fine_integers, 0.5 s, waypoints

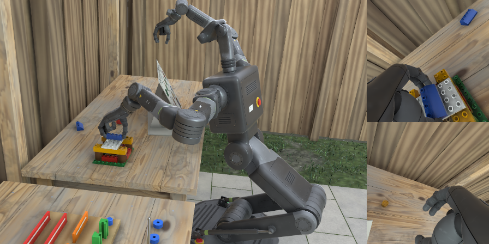R 601 -261 353, 0 0 -100, 100 0 0, 44, tips 15 17 124, 24 76 125, 6 76 126, -10 40 66, -22 40 59. L 393 435 90, 1 -3 -100, -93 -37 0, 57, tips 15 -10 124, 23 -82 125, 6 -82 125, -10 -43 56, -22 -42 50. Base. Camera -454 1519 724, 41 -83 -38, -88 -47 6
60125,-26080,35281,-22263,-22158,-74,4430,1462,1681,12391,2361,7621,12538,584,7602,12563,-972,4009,6598,-2156,3955,5923,39307,43522,9024,25835,-17608,427,5746,1507,-950,12449,2325,-8176,12507,556,-8216,12485,-1005,-4305,5588,-2184,-4176,5046,0,0,0

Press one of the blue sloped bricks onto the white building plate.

60101,-26146,35259,-22260,-22154,-60,4378,1468,1691,12393,2357,7580,12535,581,7596,12567,-976,4009,6609,-2130,3945,5865,39259,43524,7093,25831,-17606,412,4271,1798,-4429,11730,2194,-6295,12216,537,-6564,12100,-1018,-4330,5580,-2105,-4095,5091,-15,5,0
